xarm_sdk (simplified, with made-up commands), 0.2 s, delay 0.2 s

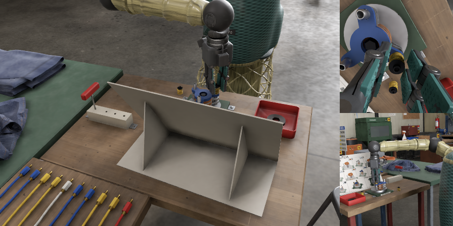R 724 81 108, 0 0 -100, -63 78 0, 26. Camera 1534 290 658, -71 -34 -62, -38 92 -7
arm.set_servo_cartesian([723.8, 81.4, 108.3, 179.9, 0.1, -141.0])
arm.set_gripper_position(197)

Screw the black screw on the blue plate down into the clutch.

arm.set_servo_cartesian([723.6, 81.0, 116.2, 179.9, 0.0, -141.0])
